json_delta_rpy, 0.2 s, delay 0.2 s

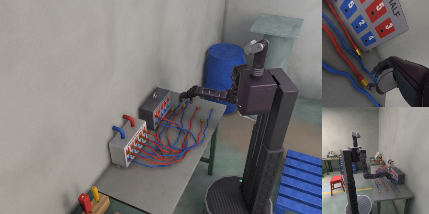R 359 -501 53, -11 -29 -95, 84 -53 7, 22, tips 13 22 105, 20 57 106, 5 57 105, -8 34 56, -18 33 50. Base. Camera 683 1366 1508, -6 -78 -62, -99 10 -3

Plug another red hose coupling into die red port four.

{"arm": {"position": {"x": 0.4, "y": -0.4, "z": 0.1}, "rotation": {"roll": -0.1, "pitch": 0.1, "yaw": -0.1}, "grip": 0.28}}
